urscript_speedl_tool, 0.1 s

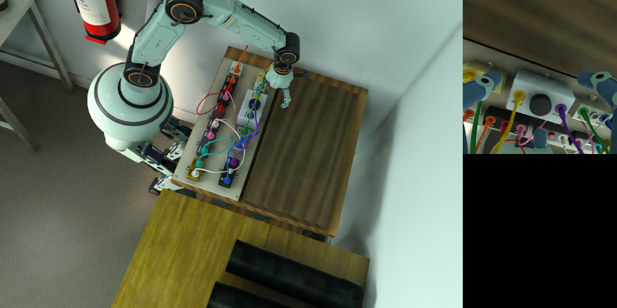R 251 1259 844, 0 100 1, -47 1 -88, 98, tips 0 -58 146, 49 28 147, -50 29 147. Base. Camera 2196, 7 90 43, 100 -8 0

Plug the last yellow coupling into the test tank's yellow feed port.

speedl(in_tool([0.245, -0.042, -0.074, 0.00, -0.02, -0.32]), a=5)
rq_move(75)
set_thumb([0.000, 0.000, 0.000])
set_index([0.000, 0.000, 0.000])
set_middle([0.000, 0.000, 0.000])
set_base([0.000, 0.000, 0.00])
